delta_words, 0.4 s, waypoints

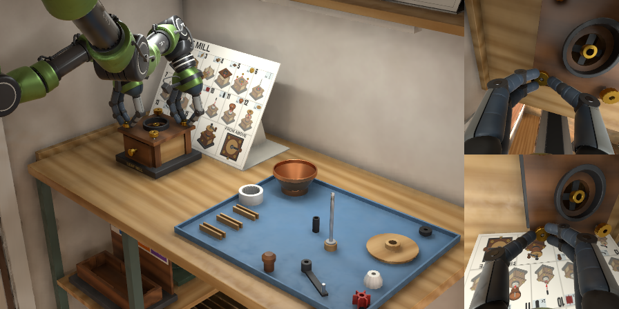R -147 756 1783, -12 99 9, -77 -15 62, 14, tips 0 -17 144, 12 13 145, -12 15 146. L -302 755 1781, -12 99 10, 78 15 -61, 12, tips 0 17 144, 12 -12 145, -12 -11 145. Base. Camera 880, -1 44 90, 100 3 0

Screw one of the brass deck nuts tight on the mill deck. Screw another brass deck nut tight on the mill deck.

R right 1 up 1 near 1 tipnear 1 cw 11 close 14t500510496i500494499m500490497 L down 1 near 1 tipnear 1 cw 12 close 12t500498500i500501501m500502500 B500500500
